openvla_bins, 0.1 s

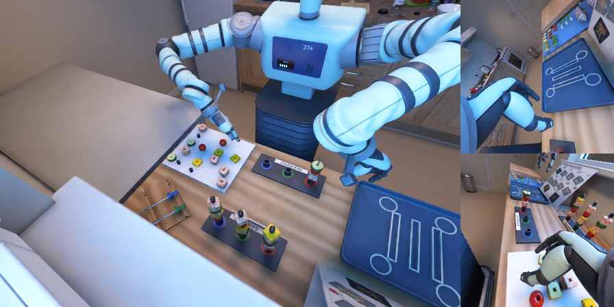R 16 -71 770, 43 36 83, 41 74 -53, 30, tips 13 10 104, 13 68 106, 6 36 62. L 299 61 484, 7 60 80, -100 8 3, 27, tips 13 -12 105, 12 -66 106, 6 -37 62. Base. Camera 634, -8 -63 -77

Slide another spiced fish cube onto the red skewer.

113 121 138 122 119 124 94 128 128 128 128 128 128 128 128 128 128 128 128 128 128 128 85 128 128 128 128 128 128 128 128 128 128 128 128
